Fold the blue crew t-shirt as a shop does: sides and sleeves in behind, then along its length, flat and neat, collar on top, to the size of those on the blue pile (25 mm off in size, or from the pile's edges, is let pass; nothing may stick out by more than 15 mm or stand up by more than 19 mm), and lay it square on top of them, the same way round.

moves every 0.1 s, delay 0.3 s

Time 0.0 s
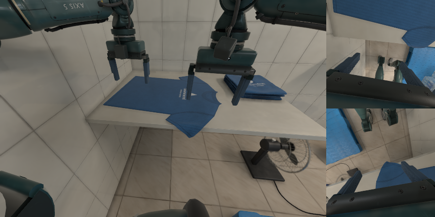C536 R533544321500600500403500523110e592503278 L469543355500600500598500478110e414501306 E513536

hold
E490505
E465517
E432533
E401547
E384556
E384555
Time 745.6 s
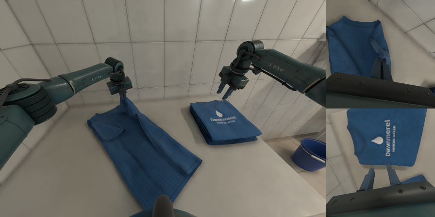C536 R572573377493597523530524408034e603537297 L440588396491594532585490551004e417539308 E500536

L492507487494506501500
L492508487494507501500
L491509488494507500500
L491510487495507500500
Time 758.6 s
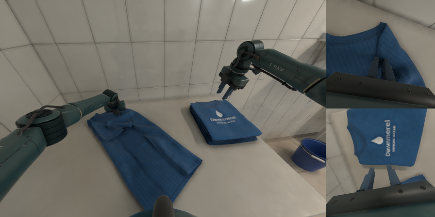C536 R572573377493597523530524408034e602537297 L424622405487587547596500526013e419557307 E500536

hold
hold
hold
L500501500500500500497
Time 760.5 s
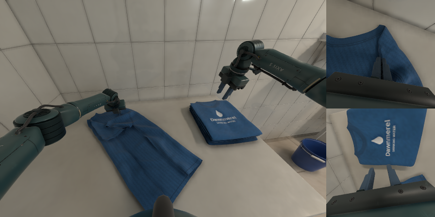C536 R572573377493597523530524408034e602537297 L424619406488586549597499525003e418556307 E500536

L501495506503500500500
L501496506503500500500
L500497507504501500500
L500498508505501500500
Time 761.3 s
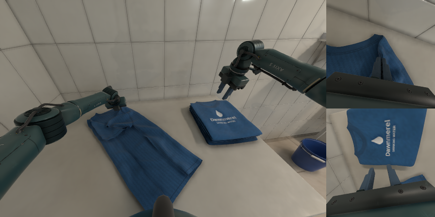C536 R572573377493597523530524408034e603537297 L425615412488580559597496525003e419556308 E500536

L500500507503501500500
L500499507503501500500
L500499506503500500500
L500499504502500500500
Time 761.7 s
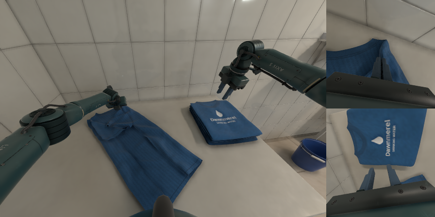C536 R572573377493597523530524408034e602537297 L425615416489577563597494524003e422557308 E500536

L499500502
hold
hold
hold
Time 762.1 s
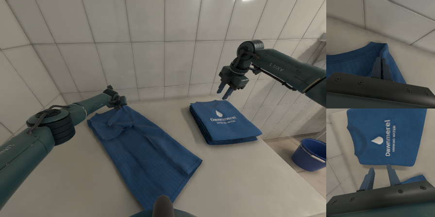C536 R572573377493597523530524408034e602537297 L425615418489575566597493523003e424558309 E500536

L500502500501500500500
L499504500
L497505500
L496505501501500499500
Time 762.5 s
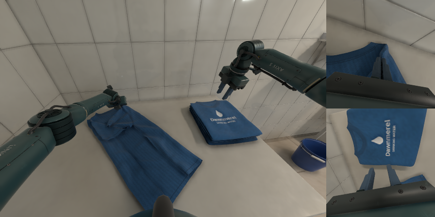C536 R572573377493597523530524408034e602537297 L425615418489574566597493523003e424558308 E500536

L497505501
L498504500501500500528
hold
hold
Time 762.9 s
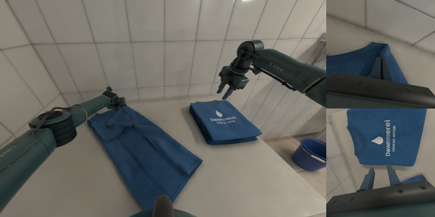C536 R572573377493597523530524408034e602537297 L423617418490574567597492523003e424560308 E500536

hold
hold
hold
hold
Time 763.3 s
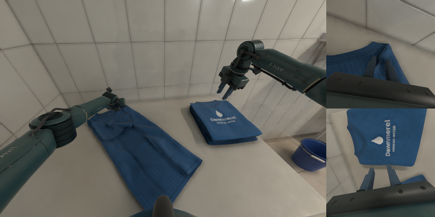C536 R572573377493597523530524408034e602537297 L423618418490573567597492523031e424560308 E500536

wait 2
L500496499
L500491498499499499500
L500487497498499499500
L502485496498499499500
L501483494498499499500
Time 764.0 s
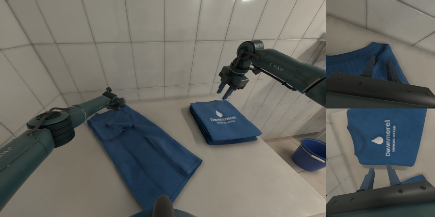C536 R572573377493597523530524408034e602537297 L423616418489574567597492524031e422559308 E500536

L501482492497498498500
L501481490495497497500
L503481488493497497500
L505481486492496496500
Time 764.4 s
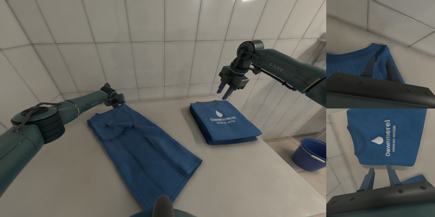C536 R572573377493597523530524408034e603537297 L424608415490576564596491526031e416554307 E500536

L506481483491495496500
L507480481490495496500
L509481480489495495500
L509483478489495495500
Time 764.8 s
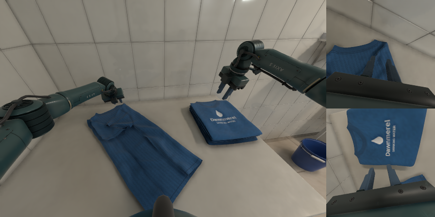C536 R572573377493597523530524408034e602537297 L425600409490583554594489533031e413547306 E500536

L510483477490495496500
L510484477490495496500
L511486478490495496500
L510489479490494496500
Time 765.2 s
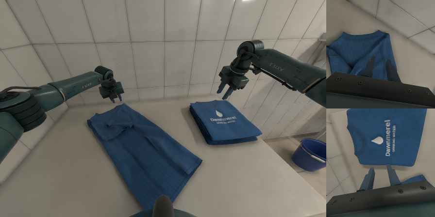C536 R572573377493597523530524408034e602537297 L430592399493591540590489542031e410542306 E500536

L510491479491493496500
L510492480491493497500
L510492481492494497500
L509494483493494497500
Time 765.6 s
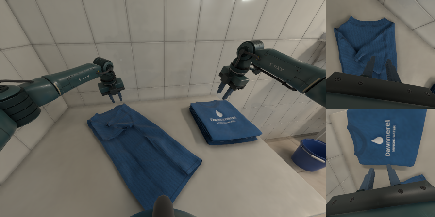C536 R572573377493597523530524408034e602537297 L434587389496596526585490552031e410538305 E500536

L508496484493494498500
L507496487494495498500
L506497490496497499500
L503498494
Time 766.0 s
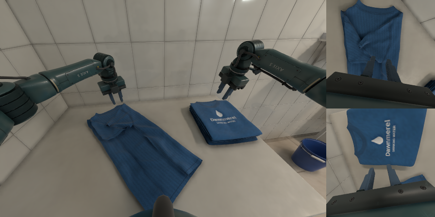C536 R572573377493597523530524408034e603537297 L438584382498599515579493560031e410537305 E500536

L501500498499500500500
L500500500
hold
B499500500
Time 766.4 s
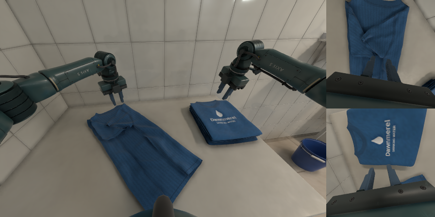C536 R572573377493597523530524408034e602537297 L440583379498599511578495563031e410536305 E500536

B493498502
B482496507
B470493512
B458490515
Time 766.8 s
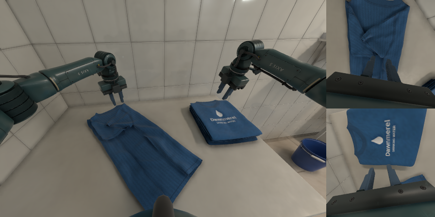C536 R572573377493597523530524408034e603537296 L440583379498599510578495563031e410536305 E500536

B449488518
B443486520
B440485522
B440485522
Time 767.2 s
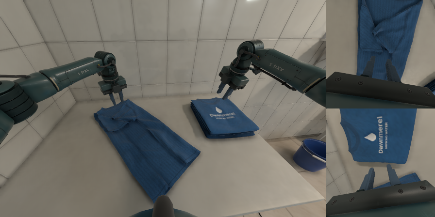C536 R572573377493597523530524408034e602537297 L440583379498599510578495563031e410536305 E500536

B443486521
B449487519
B457489516
B467492512
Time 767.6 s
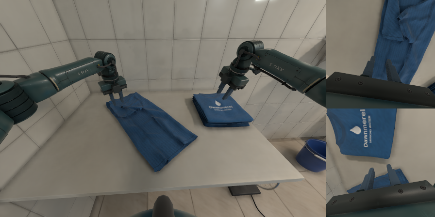C536 R572573377493597523530524408034e602537297 L440583379498599511578495563031e410536305 E500536

B478495508
hold
hold
hold
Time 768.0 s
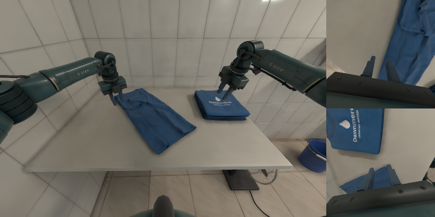C536 R572573377493597523530524408034e602537297 L440583379498599511578494563031e410536306 E500536

hold
hold
hold
hold
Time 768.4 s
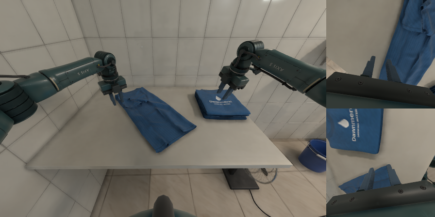C536 R572573377493597523530524408034e603537297 L440583379498599511578495563031e410536305 E500536

R498502500500500500525 L503501498500498500530
R496504499499499500500 L506502495500495499500
R495505499499498499500 L508504494500493499500
R495506499499498499500 L509504493499493499500
